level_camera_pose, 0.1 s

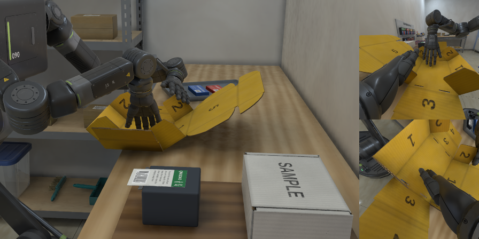R -115 446 1148, -2 91 -41, 8 41 91, 29, tips 56 104 74, 27 143 96, 5 152 103, -18 145 97, -40 123 85. L -62 428 1414, -43 69 -58, -42 41 81, 30, tips 55 -104 74, 27 -144 97, 4 -153 102, -18 -145 97, -40 -124 84. Base. Camera 1302, 0 32 95, 100 -1 0
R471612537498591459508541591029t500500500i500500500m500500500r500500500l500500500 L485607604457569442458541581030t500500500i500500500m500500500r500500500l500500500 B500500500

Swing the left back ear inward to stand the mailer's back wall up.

R471614536496588453508547588014m497484514l500501500 L481609604465573442467548581030t501500500l500501501
